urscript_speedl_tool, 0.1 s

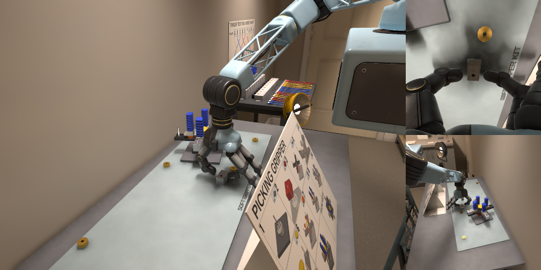R 44 470 684, -1 100 0, 91 1 -42, 39, tips 0 -32 158, 30 124 157, 0 30 160, -30 125 157. Camera 505, -2 43 90, 100 4 0

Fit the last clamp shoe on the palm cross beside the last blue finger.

speedl(in_tool([0.005, -0.002, 0.011, 0.00, 0.00, 0.00]), a=5)
rq_move(204)
set_thumb([0.000, 0.030, 0.000])
set_index([0.000, 0.000, 0.000])
set_middle([0.000, -0.030, 0.000])
set_ring([0.000, 0.000, 0.000])
